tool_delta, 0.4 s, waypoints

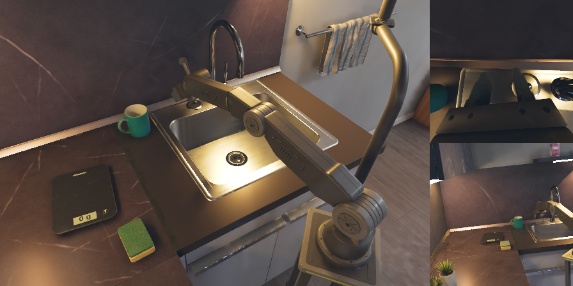R -132 659 1014, -47 70 54, 76 0 65, 44. Camera 899, 0 67 74, 100 0 0

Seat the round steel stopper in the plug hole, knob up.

R486518514498496502500
